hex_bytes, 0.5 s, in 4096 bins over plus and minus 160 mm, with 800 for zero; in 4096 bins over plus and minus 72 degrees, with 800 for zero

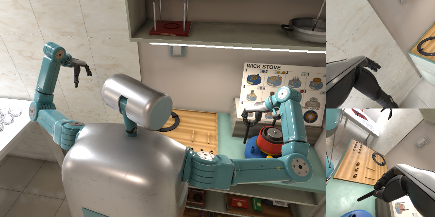R 382 697 755, -1 100 0, -75 -1 66, 2, tips 15 38 124, 23 52 126, 6 57 126. L -425 583 988, 0 100 0, -32 0 -95, 96, tips 15 12 123, 21 -106 124, 4 -106 125. Base. Camera 940, -1 62 78, 100 2 0

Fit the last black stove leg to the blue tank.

6E86698268078007F0FFF800800800800800800800800800800800800800800800000800800800800800800800800800800800800
